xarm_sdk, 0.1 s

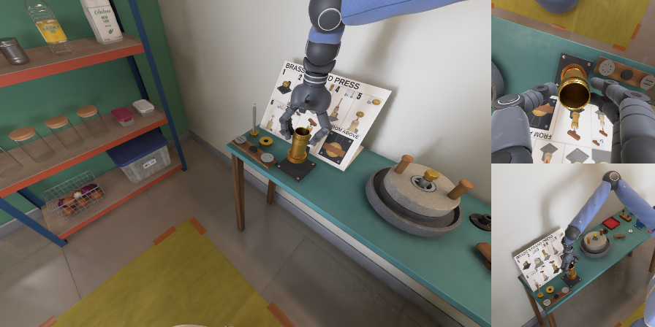R 717 -35 156, 1 0 -100, 32 95 0, 58, tips 0 -41 176, 15 40 178, -15 40 178. Camera 151 12 569, 68 18 -71, 24 -97 -1
arm.set_servo_cartesian([717.2, -34.7, 156.5, 179.8, 0.4, 161.6])
arm.set_gripper_position(326)
arm.move_thumb(0.0, -41.3, 176.1)
arm.move_index(15.2, 39.7, 178.1)
arm.move_middle(-15.2, 39.7, 178.2)

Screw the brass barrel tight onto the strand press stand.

arm.set_servo_cartesian([718.0, -34.0, 156.8, 179.7, 0.3, 185.6])
arm.set_gripper_position(329)
arm.move_thumb(0.0, -42.2, 176.1)
arm.move_index(15.2, 39.9, 178.1)
arm.move_middle(-15.2, 40.2, 178.2)
